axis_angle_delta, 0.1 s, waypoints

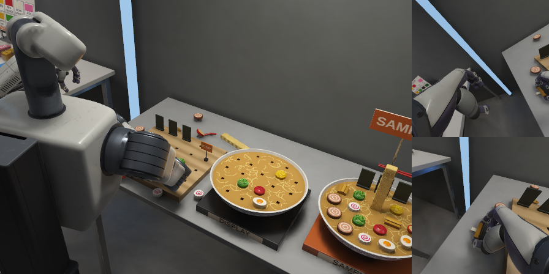R 592 166 -5, 10 49 -86, 98 -21 0, 21, tips 16 23 124, 14 73 125, 7 44 66, -9 41 58, -21 40 53. L 579 327 228, 20 -2 -98, -97 9 -21, 47, tips 15 -16 124, 23 -77 125, 6 -78 125, -10 -40 66, -21 -39 59. Base. Camera -545 -528 888, 80 21 -56, 28 -96 3

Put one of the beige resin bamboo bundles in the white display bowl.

right position: -0.1 -2.6 4.6; gripper: 0.6; thumb: 0.3 2.9 -1.0; index: 0.6 -3.0 -1.0; middle: 0.0 0.1 -0.3; ring: -0.1 0.3 -0.2; little: 0.0 0.1 -0.2
left position: 0.0 0.0 0.0; rotation: 0.13 0.27 -0.95 0.3; gripper: 4.7; thumb: 0.0 0.0 0.0; index: 0.1 -0.1 0.0; middle: 0.0 0.0 0.0; ring: 0.0 0.0 0.0; little: 0.0 0.0 -0.1
base: 0.0 0.0 0.0
